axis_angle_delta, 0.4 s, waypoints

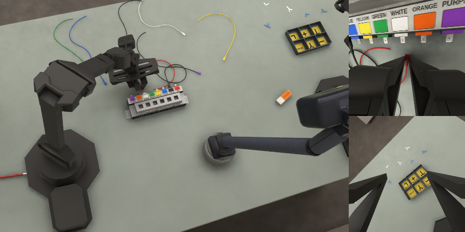R 310 -473 999, 62 1 -78, -43 -83 -36, 66. L 262 185 814, -7 -30 -95, 5 95 -30, 6. Camera -281 384 2057, 31 -21 -93, -25 -96 13

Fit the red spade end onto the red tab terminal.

right position: 0.0 0.0 0.0
left position: 0.3 -3.1 4.4; rotation: 0.56 -0.23 0.80 5.8; gripper: 0.2
